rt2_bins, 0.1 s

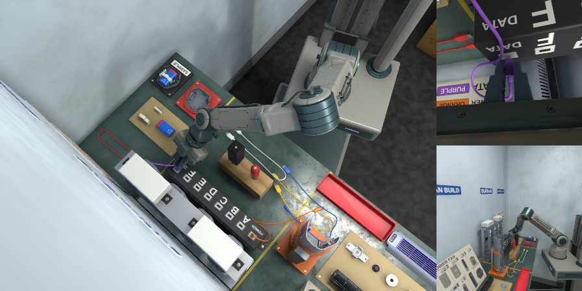R 526 -380 118, 58 -34 -74, 50 87 0, 10. Camera 804 -52 1351, -30 -17 -94, -37 93 -5

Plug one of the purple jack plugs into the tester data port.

0 128 128 127 129 129 128 255
